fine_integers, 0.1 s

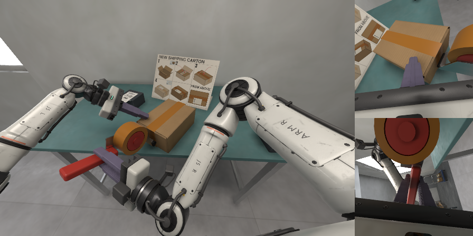R 389 162 972, 70 72 2, -27 28 -92, 22. L 584 31 942, 2 -76 -65, -96 17 -23, 0. Base. Camera 151 -19 1285, 74 -17 -65, -22 -97 0
38945,16193,97159,-12991,8649,-2937,2169,58418,3082,94160,14906,-19811,9354,0,0,0,0

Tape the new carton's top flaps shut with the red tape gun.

39310,15958,97465,-13009,8614,-3073,0,58420,3091,93479,15003,-19862,9189,0,19,-1,-1
